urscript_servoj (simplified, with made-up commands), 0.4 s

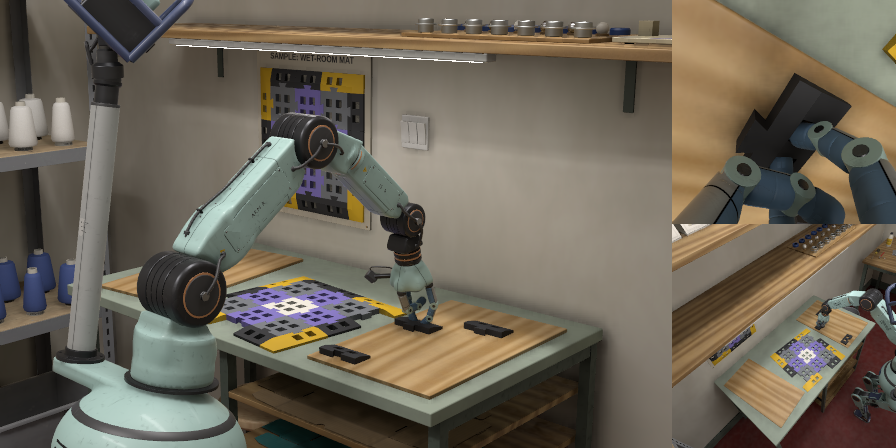R joints 2 36 84 1 37 -3, 599 -24 25, 21 0 -98, 98 0 21, 22, tips 0 29 103, 13 6 148, -14 6 148. Torso joints 195. Base. Camera -1078 -1336 749, 71 66 -23, 68 -73 0
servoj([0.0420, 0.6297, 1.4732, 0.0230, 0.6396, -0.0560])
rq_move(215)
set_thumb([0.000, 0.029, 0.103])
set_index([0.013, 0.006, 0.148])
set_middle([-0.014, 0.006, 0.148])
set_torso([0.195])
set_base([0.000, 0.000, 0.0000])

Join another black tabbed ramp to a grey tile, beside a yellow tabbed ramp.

servoj([0.0201, 0.5753, 1.4850, 0.0283, 0.6866, -0.0754])
rq_move(241)
set_thumb([0.000, 0.028, 0.102])
set_index([0.000, 0.005, 0.143])
set_middle([0.000, 0.004, 0.142])
